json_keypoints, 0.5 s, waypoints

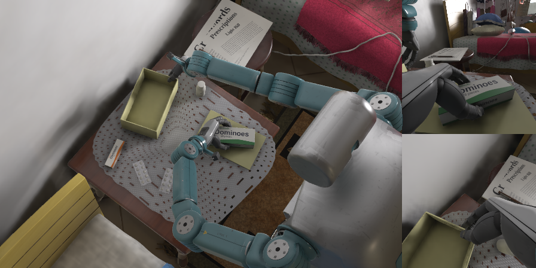R 825 -138 64, 33 51 -80, 27 -86 -44, 3, tips 15 37 124, 21 52 126, 4 57 124. L 551 -89 30, -48 -44 -76, -54 83 -14, 54, tips 16 -12 124, 21 -82 125, 4 -81 125. Camera 268 572 1766, 19 -33 -93, -80 -59 4
{"right": {"points": [785.6, -198.9, 159.5, 821.9, -128.2, 68.9, 828.0, -147.9, 58.8], "thumb": [14.7, 36.5, 124.2], "index": [20.8, 51.9, 125.7], "middle": [4.0, 57.1, 124.4]}, "left": {"points": [608.5, -36.6, 121.0, 530.7, -58.0, 24.8, 570.6, -120.0, 35.1], "thumb": [16.1, -12.1, 124.5], "index": [20.9, -81.9, 125.5], "middle": [4.1, -81.2, 125.0]}}

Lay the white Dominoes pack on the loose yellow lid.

{"right": {"points": [785.1, -198.9, 171.2, 820.4, -125.3, 82.0, 828.1, -150.2, 69.3], "thumb": [14.7, 33.1, 124.4], "index": [21.1, 55.3, 125.7], "middle": [3.9, 60.6, 124.7]}, "left": {"points": [608.4, -35.3, 131.9, 529.2, -54.5, 35.1, 572.1, -121.0, 46.2], "thumb": [16.1, -8.9, 124.5], "index": [21.1, -85.3, 125.7], "middle": [4.1, -84.3, 125.3]}}
